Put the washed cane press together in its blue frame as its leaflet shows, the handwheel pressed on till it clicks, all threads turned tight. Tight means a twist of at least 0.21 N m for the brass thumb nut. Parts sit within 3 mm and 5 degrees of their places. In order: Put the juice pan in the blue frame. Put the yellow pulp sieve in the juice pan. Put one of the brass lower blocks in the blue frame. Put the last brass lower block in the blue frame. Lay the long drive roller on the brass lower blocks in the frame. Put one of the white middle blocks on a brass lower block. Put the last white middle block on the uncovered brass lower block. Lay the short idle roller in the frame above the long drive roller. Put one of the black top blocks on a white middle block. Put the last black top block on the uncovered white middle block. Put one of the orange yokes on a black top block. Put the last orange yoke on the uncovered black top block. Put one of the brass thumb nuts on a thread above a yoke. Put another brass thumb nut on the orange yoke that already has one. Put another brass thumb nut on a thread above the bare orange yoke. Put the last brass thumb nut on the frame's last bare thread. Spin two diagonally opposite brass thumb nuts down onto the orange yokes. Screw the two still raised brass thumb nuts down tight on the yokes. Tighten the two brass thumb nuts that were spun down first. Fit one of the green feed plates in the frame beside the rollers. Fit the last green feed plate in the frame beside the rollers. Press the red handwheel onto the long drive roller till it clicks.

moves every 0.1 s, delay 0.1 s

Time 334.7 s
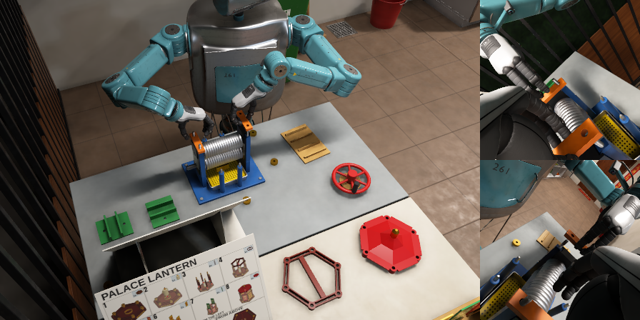C550 R464744488503600500591498541047t515516624i521578625m504578625e399726522 L502743504500600500592500540018t515470624i522437625m504436625e587725532

L500501500500500501500
L500503500500501502500
L500504500500501502500
L500504500
L500504500
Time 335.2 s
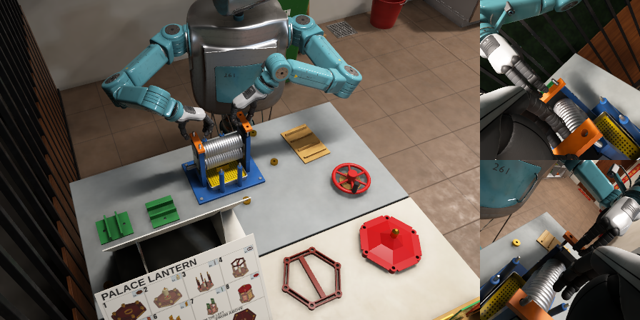C550 R464744488503600500591498541047t515516624i521578625m504578625e399726522 L502744504498600500592502539018t515470624i522437625m504436625e588727532

L500503500
L500503500
L500503500
L500503500
L500504500
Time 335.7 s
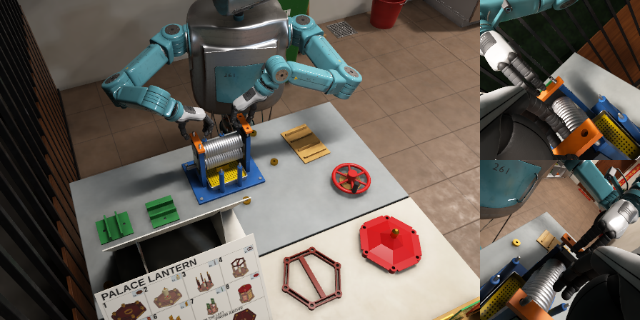C550 R464744488503600500591498541047t515516624i521578625m504578625e399726522 L502746504498600500592502539018t515470624i522437625m504436625e588728532

L500505500
L500506500t501481494
L500505500
L500505500
L500505500
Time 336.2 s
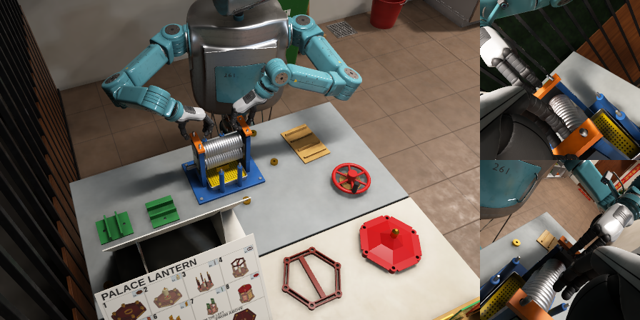C550 R464744488503600500591498541047t515516624i521578625m504578625e399726522 L502749504498600500592502539018t515470624i522437625m504436625e589730533

L500506500
L500506500
L500505500
L500503500
hold
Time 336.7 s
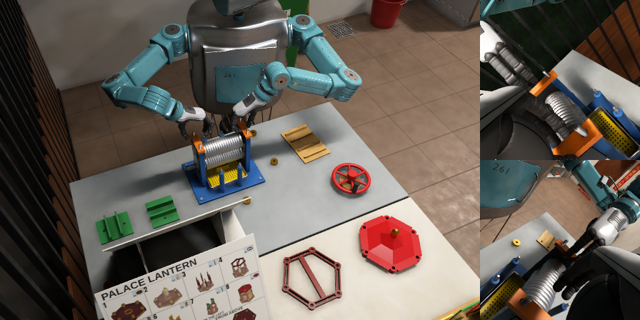C550 R464744488503600500591498541047t515516624i521578625m504578625e399726522 L502752504498600500592502539018t515470624i522437625m504436625e589732533

L500501500
R500500500
hold
R496500498500502500500 Lt501490498i499506498m500504499
R488499493500505500500 Lt500501500i500501500m500501500
R478501488500508500500 L500502500i500499500m500499500
R471505484500511500500 Lt500501500i500498500m500498500
R469509482500513500500 L500495500t500501500i500498500m500497500
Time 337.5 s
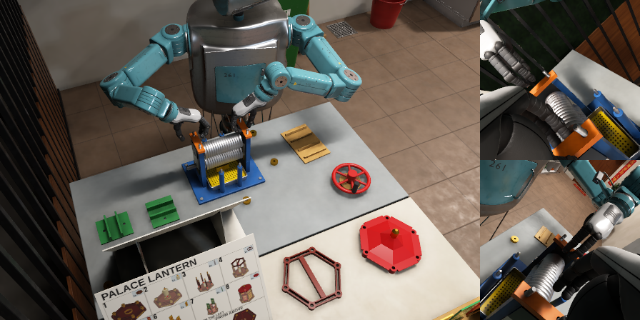C550 R459744485503600500594498535047t515516624i521578625m504578625e397726523 L502752504498600500592502539021t514472624i522436625m504435625e589732533

R471511483500512500500 L500484500t500502500i500497500m500497500e501488499
R476513487500510500500 L502473497500504500500t500505500i500495500m500495500
R484514492500508500500 L506468491500512500500t500510500i500490500m500491500
R491510495499506500500 L514473479500520500500t501510500i500490500m500491500
R497505498 L524486463499526499500
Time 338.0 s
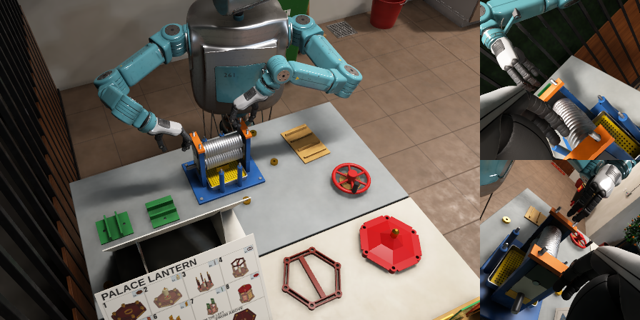C550 R445750478503600499599497516047t515516624i521578625m504578625e390728528 L503743502498600500595502532032t514477624i522430625m504429625e588726532

L530503454499529499500
L529518454500530499500
L524528462500527499500
L518531472499523499500
L512530482498518499500
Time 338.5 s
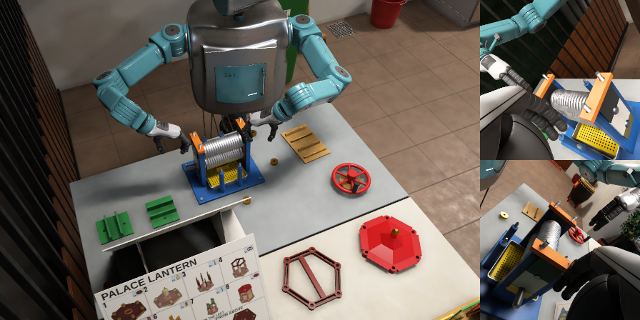C550 R445751477503600499599497513047t515516624i521578625m504578625e389729529 L517746482498600501598502482046t515484624i522422625m504423625e577724528

R500500500 L507525490499514498500
L503518495499509498500
L501508498499504499500
L500502500
hold
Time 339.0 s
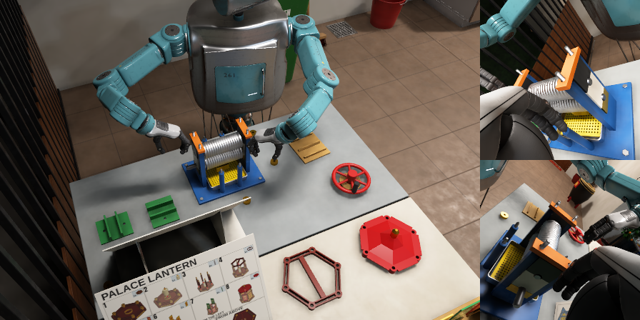C550 R445751477503600499599497513047t515516624i521578625m504578625e390729529 L521757476500600500592500461046t515484624i522422625m504423625e567725526

hold
B501497502
B502488509
B504475518
B507462526
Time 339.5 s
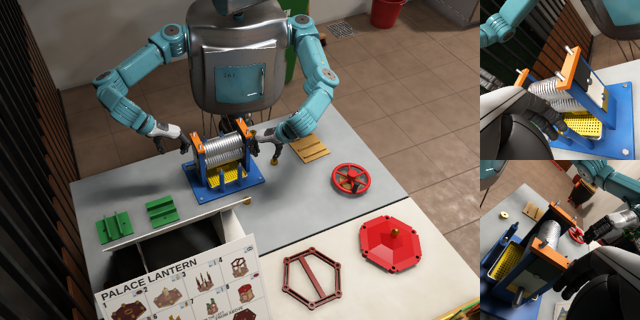C550 R444751475503600499599498515047t515516624i521578625m504578625e387729524 L520757476500600500593500463046t515484624i522422625m504423625e565725527

B510452533
B512446538
B513442541
B513440542
B512442541
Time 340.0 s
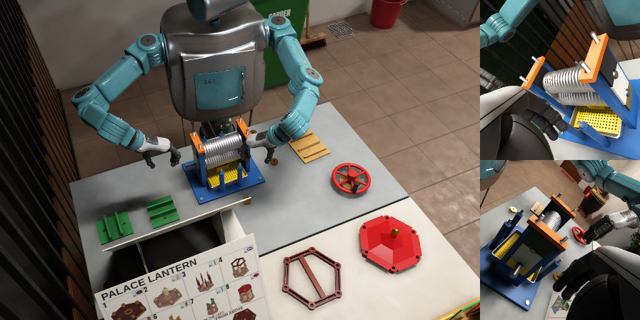C550 R438751461503600499596497527047t515516624i521578625m504578625e376729504 L513757471500600500597500474046t515484624i522422625m504423625e552725527

B511447538
B509455532
B507466525
B505478516
R501499501500500501500 B502490507
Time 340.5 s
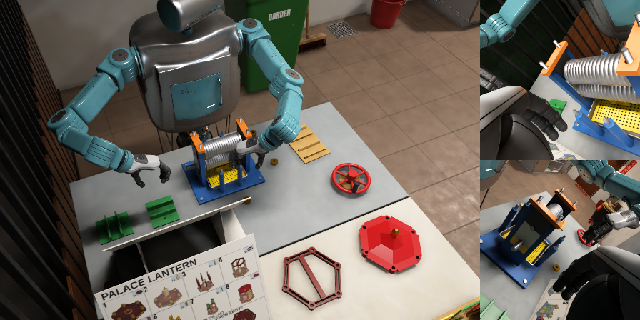C550 R432751444503600500592497540047t515516624i521578625m504578625e365729480 L505757464500600500599500487046t515484624i522422625m504423625e537725525

hold
hold
hold
hold
hold
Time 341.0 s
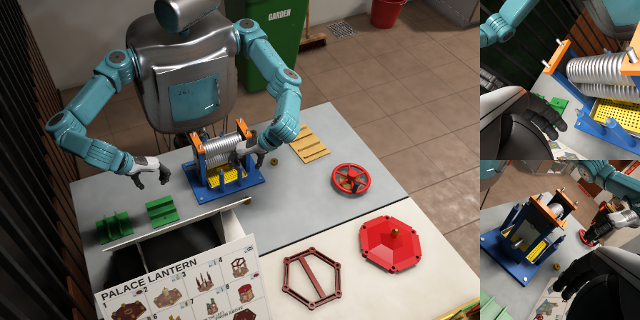C550 R432751443502600500591498541047t515516624i521578625m504578625e365729477 L505757464500600500599500489046t515484624i522422625m504423625e536725525

hold
hold
R500505500e507516498 L500505499e496513497
R501512499e514536495 L500512499e492530494
R501517499e518545494 L500517499e491539493
R500512500e517538495 L501512500e492532493
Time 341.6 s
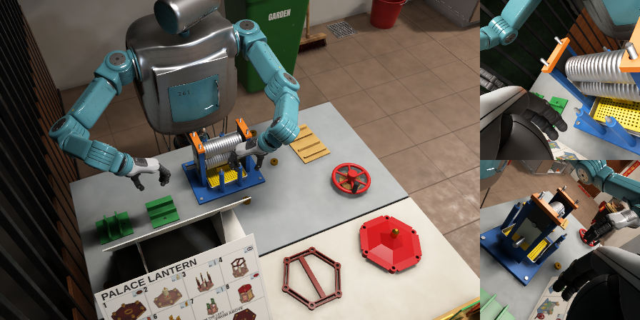C550 R432753443503600500591498541047t515516624i521578625m504578625e367736476 L505759464500600500599500489046t515484624i522422625m504423625e534731524

Re513523497 Le492518496
hold
hold
hold
hold
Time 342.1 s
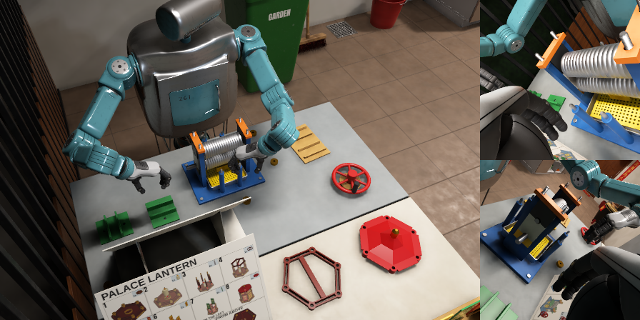C550 R432756443502600499591498541047t515516624i521578625m504578625e373747475 L505762464500600500599500489046t515484624i522422625m504423625e532739522

R492500494501504504500 L500510500
R483500487501510508500e491485499 L500522500e506510504
R474499479500515513500e484474500 L500534499e510513506
R468498474499519515500e485469500 L500541499e511513507
R464497469497523516500e490474500 L500542500e509512507
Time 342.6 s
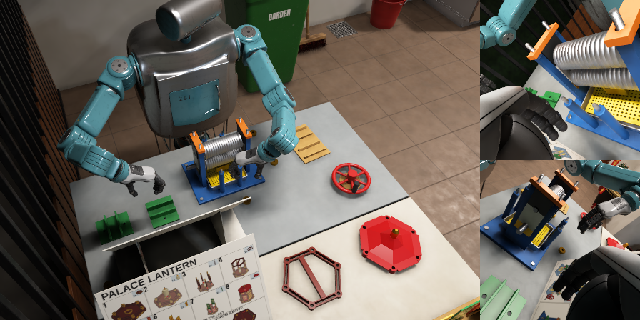C550 R425756438491600501595508529047t515516624i521578625m504578625e369741475 L505770464500600500599500489046t515484624i522422625m504423625e534743524

R463497466495525516500e496481500 L501539500e505512505
R463497465493526515500e498485500 L500532500e501511503
R464497464491527513500 L500523500e500510502
R466497464489527510500 L500512500
R469498464488527507500
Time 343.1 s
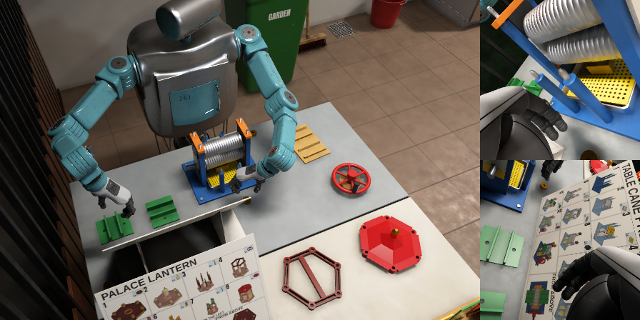C550 R405755420466594503592534483047t515516624i521578625m504578625e367731475 L505789464500600500599500488046t515484624i522422625m504423625e536749526

R472500463487528504500
R475504463487528501500
R479508464488528499500 L500500500501500500500
R485515465489527497500
R494528464491521493500
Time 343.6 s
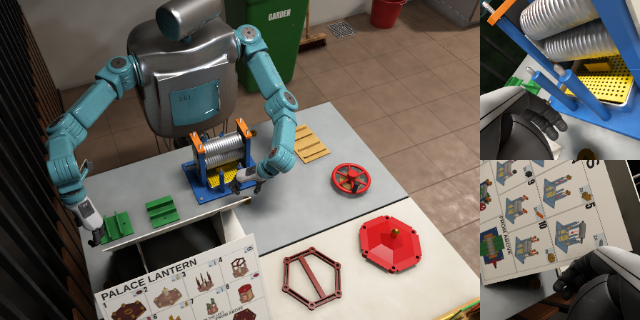C550 R390755401462592503568530433047t515516624i521578625m504578625e367729475 L505790464500600500599500489046t515484624i522422625m504423625e536749526

R502541464494515488500
R510548472496512485500
R516549481496511484500
R518544489496510484500
R518538494496509485500
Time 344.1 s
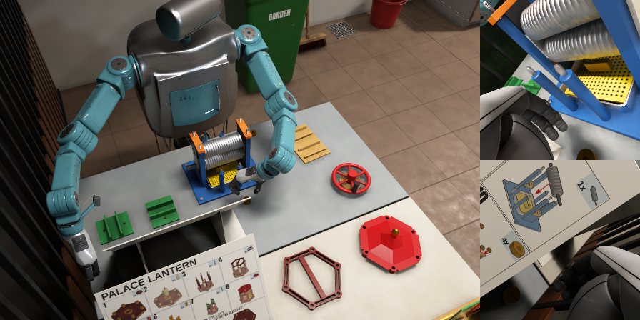C550 R393776386483598503549512413047t515516624i521578625m504578625e374737473 L505790464500600501599500489046t515484624i522422625m504423625e535749526

R513530498497506489500
R508521499498504493500
R504511500
R502504500
hold
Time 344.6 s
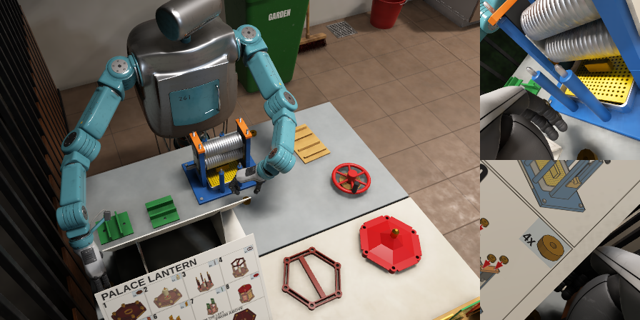C550 R399789384500600500540500408047t515516624i521578625m504578625e372746475 L505790464500600501599500489046t515484624i522422625m504423625e535749526

hold
L500509500
L500519499
L500526499
L500526500
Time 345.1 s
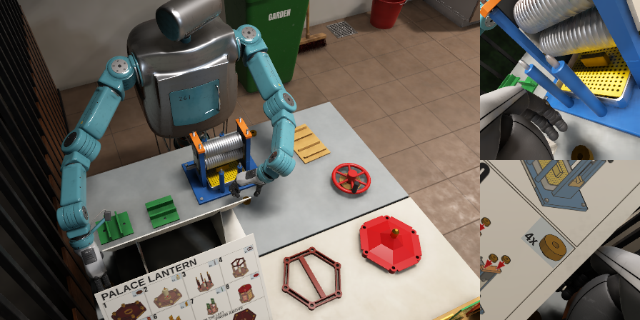C550 R399789384500600500540500408047t515516624i521578625m504578625e372746475 L505795463500600501599500489046t515484624i522422625m504423625e535751526

L500522500
L500516500t500496500i499502500m500503500
L500509500t500494500i499505500m500505500
hold
Lt500496500i500505500m500505500
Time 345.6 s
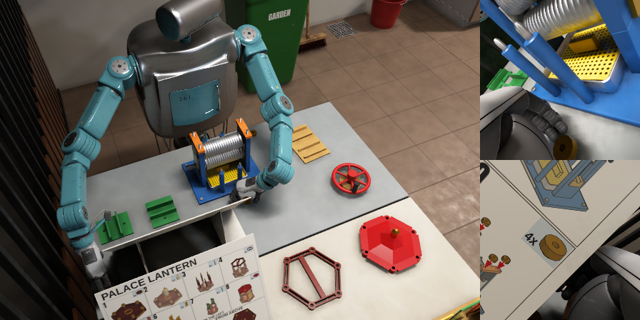C550 R399789384500600500540500408047t515516624i521578625m504578625e372746475 L505803463500600501599500489040t515480624i521425625m504426625e532754526

Lt500496500i500505500m500505500
Lm500505500
Lt500496500i500504500m500505500
Lt500496500i500504500m500505500
Lt500496500i500504500m500505500
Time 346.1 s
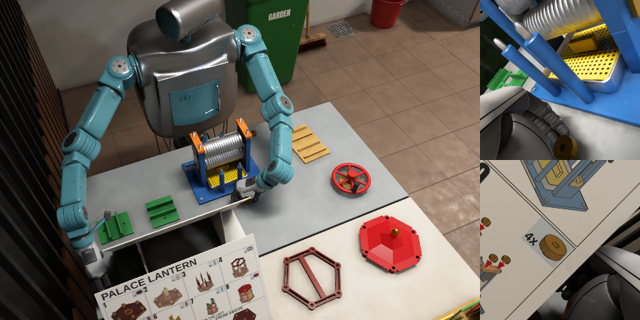C550 R399789384500600500540500408047t515516624i521578625m504578625e372746475 L505803463500600501599500489027t515476624i521432625m504434625e532754526

Lt500495500i500505500m500505500
Lt499500500i500505500m501500500
Lt500499500i501500500m500501500
Lt500491498i500504499m500503499
Lt501484496i500507498m500506498
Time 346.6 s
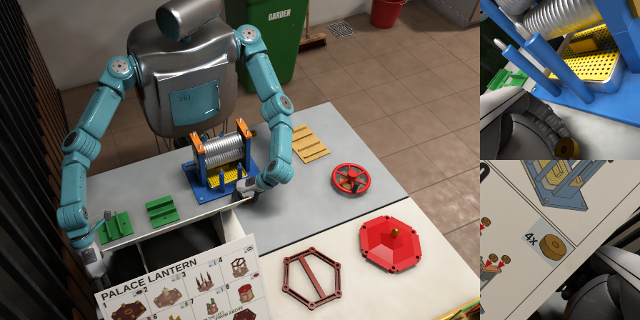C550 R399789384500600500540500408047t515516624i521578625m504578625e372746475 L505803463500600501599500489024t515475625i521435626m504436626e532754526

Lt501485496
Lt501485496i499508497m501506497
Lt501486496
hold
hold
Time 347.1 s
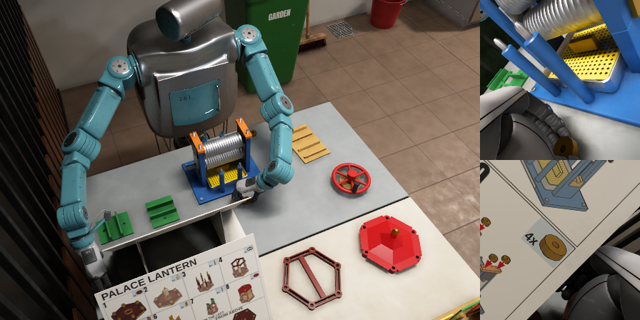C550 R399789384500600500540500408047t515516624i521578625m504578625e372746475 L505803463500600501599500489021t516472624i521436625m504436625e532754526

L500491500
L499481500
L499469500499501500500
L498460502500503500500
L495451504500504500500e507478496
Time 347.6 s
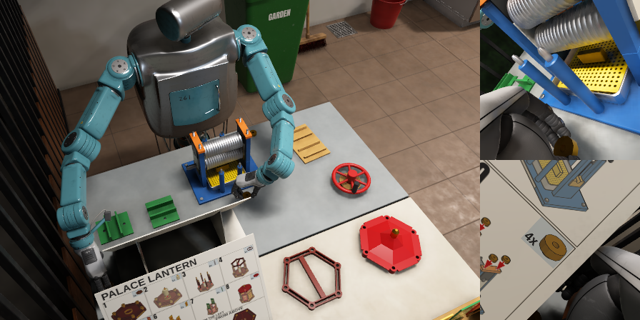C550 R399789384500600500540500408047t515516624i521578625m504578625e372746475 L505794464500600500599500488021t516472624i521436625m504436625e534752526

L491446506500504500500e510470496
L487444509500505500500i500509498e511467497
L482445513501505500500t500483495i500510497m500507498e508467498
L477448516501505501500t500481494i500511496m500508497e506468499
L473450519500505501500t501480494i499512496e504468500
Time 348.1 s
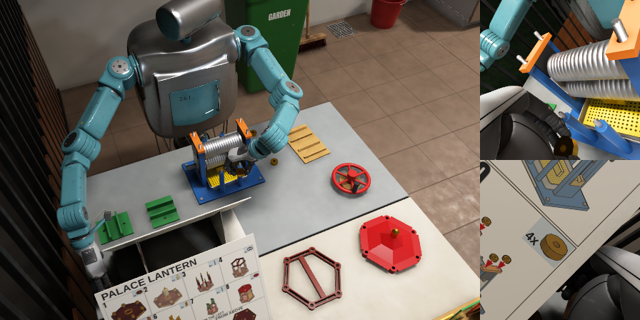C550 R399790384500600500540500408047t515516624i521578625m504578625e372746475 L498765468501600500598499479021t516472624i521437625m504436625e539737525

L469455522500505500500e501472500
L466458524501505500500e496478499
R500501500 L462463526501505501500e492484497
L460467527500505501500t501484495i499509497e489486496
L459475529500504501500t501482494i499511496e488490495
